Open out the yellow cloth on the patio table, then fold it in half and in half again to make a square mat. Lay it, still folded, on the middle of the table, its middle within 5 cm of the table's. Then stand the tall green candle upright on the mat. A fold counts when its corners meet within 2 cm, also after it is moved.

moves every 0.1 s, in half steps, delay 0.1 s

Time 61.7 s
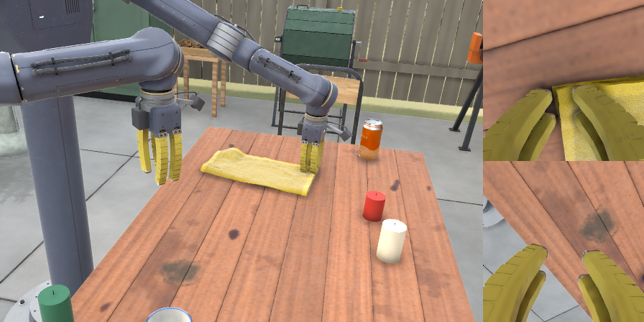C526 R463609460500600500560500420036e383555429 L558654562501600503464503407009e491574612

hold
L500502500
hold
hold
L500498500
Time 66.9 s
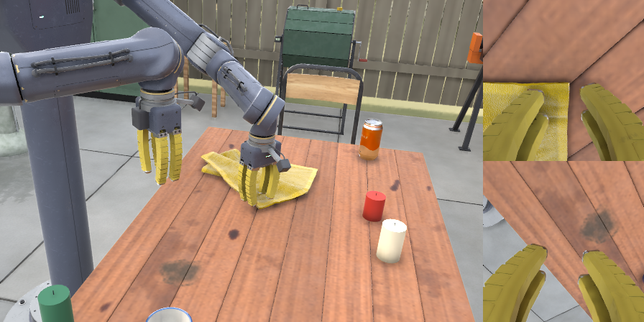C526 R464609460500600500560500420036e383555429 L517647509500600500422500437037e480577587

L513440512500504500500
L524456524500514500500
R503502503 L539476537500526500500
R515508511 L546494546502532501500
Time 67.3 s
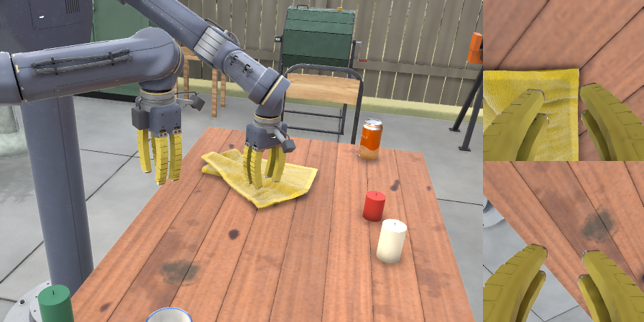C526 R464609460500600500560500420036e384555429 L522637514500600500416500445037e485573592

R532516525 L550500549502536501500
R553526540 L550504549499536502500
R567536553e569508540 L551504552500536500500
R576540559e577508549 L549506551500536500500
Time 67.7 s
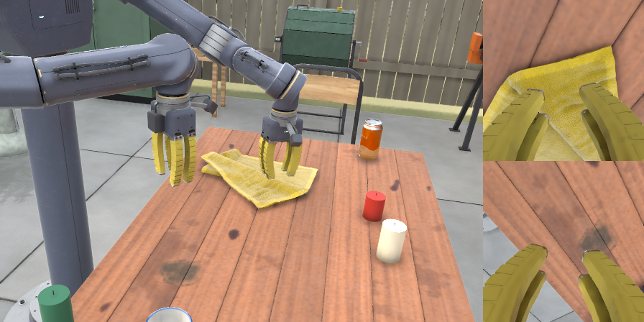C526 R474614468499600500560501420036e394558436 L532638525500600500405500468037e488572598

R579540562499500497500 L550504549500536500500
R581542563e576514564 L552504550500536500500
R581542563e578506566 L550504549500536500500
R581540561 L550504549500536500500
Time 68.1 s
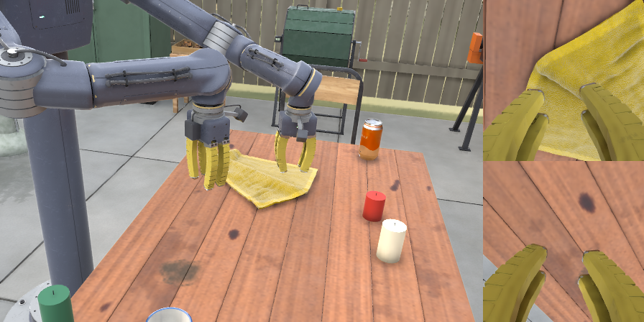C526 R490623481499600500560500420036e411559449 L543639535499600500400499494037e490571602

R581542563 L551504552499538497500
R581542563 L552502550499538497500
R579542562 L551504552500536500500
R573548556 L548510555500530500500
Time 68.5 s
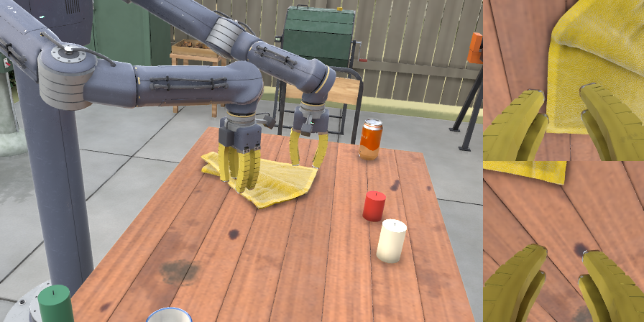C526 R507631494499600500560501420036e426562468 L553639546499600500402499521037e492568605

R561556546e552510594 L545518558501524498500
R537554528 L536520553501514498500
R516544509 L524516537
R502528501 L511510518500502500500
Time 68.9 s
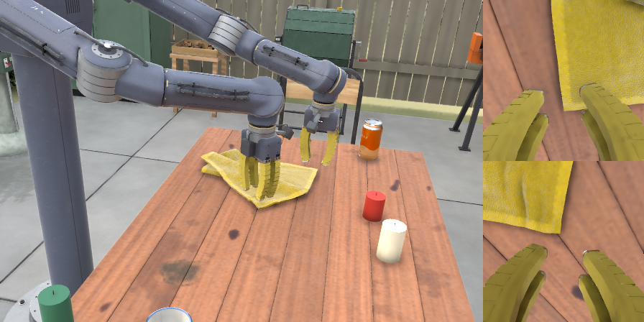C526 R516641501499600500560500420036e433564482 L560643556500600500405500532037e493567606

hold
hold
R499500497
hold
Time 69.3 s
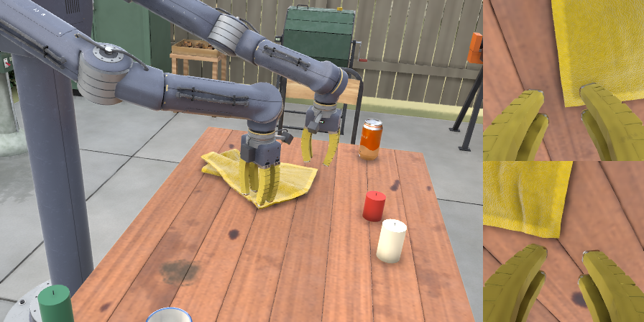C526 R516643501500600500560500420036e433565483 L561643557500600500406500533037e493567606

hold
R512510514500502500500 L501514503501500498500
R525522529501504498500 L503530505
R532536537501506498500 L503544505499498497500
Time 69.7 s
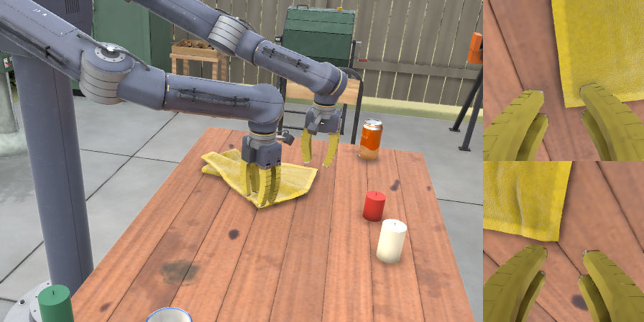C526 R517645502500600500560500420036e434566485 L561645557500600500406500533037e493567606

R530546532499506497500 L503546505
R519542521 L503538505499500497500
R507532511499500497463 L501524503499500497463
R497518503 L495512503
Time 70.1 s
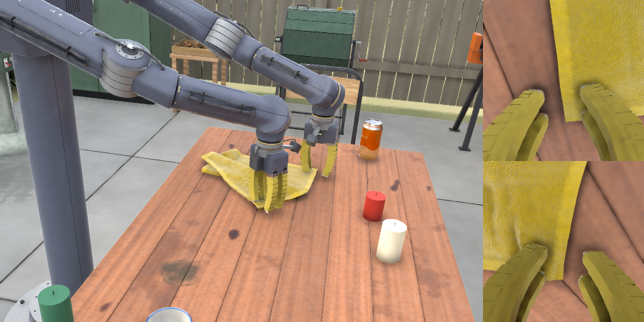C526 R522653508501600500557499418036e439567502 L562654558501600499405502532037e491569601

R493510508 L491508503500500500500
hold
R499506504 L497506501
R500506500 L500506500
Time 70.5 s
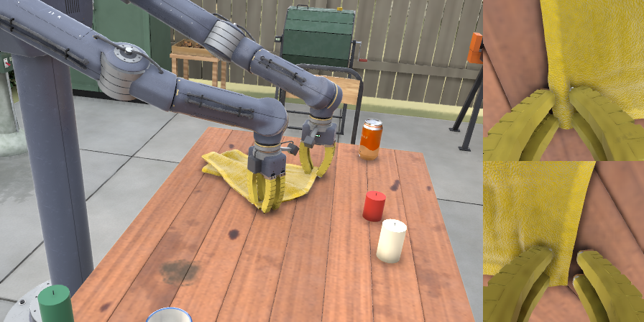C526 R521655509502600500557499418018e438569502 L561655559501600499405502532005e490571604

hold
hold
hold
hold
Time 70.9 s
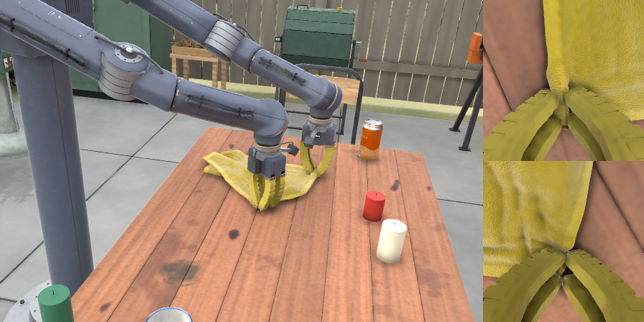C526 R521655509502600500557499418000e438569502 L561655559502600499405502532002e490571604

R501500498 L500500500
R500482500 L499484502
R500464500 L500466500
R500452500 L500454500e516488536
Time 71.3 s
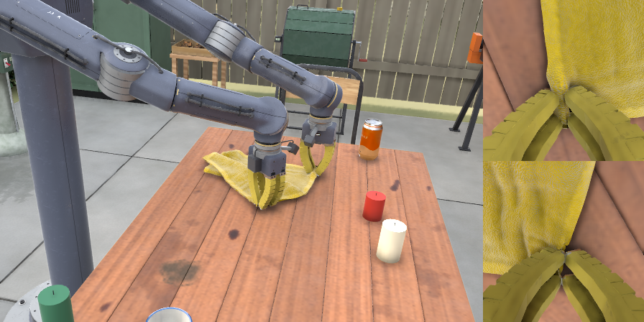C526 R521651509502600500557499418000e438568498 L561652559502600499405502532002e491571607

R500456500 L500454500
R500472500 L501472503
R500490500 L500488500
hold
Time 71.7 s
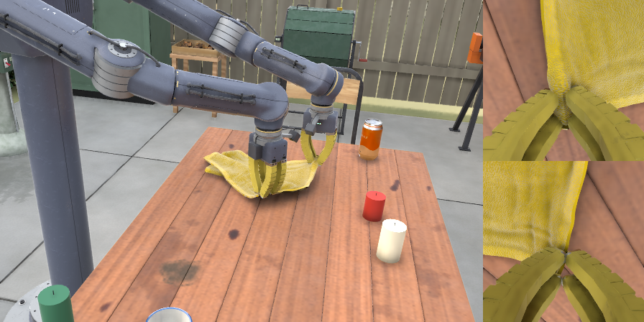C526 R521645509502600500557498418000e438565494 L561646559502600499405502532002e493569612

hold
hold
hold
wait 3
R497516497
